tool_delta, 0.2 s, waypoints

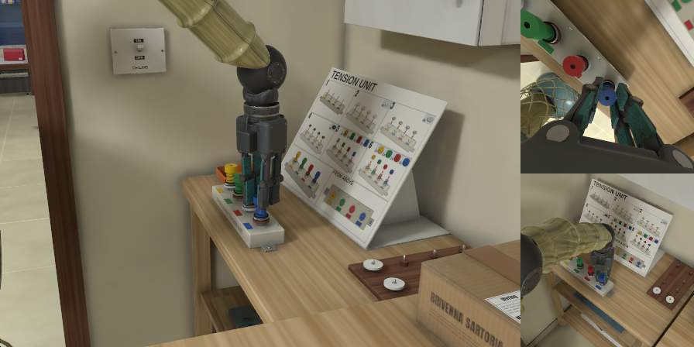R 4 393 1011, 0 100 0, 74 0 -67, 23. Camera 443, 0 33 94, 100 0 0

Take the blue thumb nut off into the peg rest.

R500500500500500487477
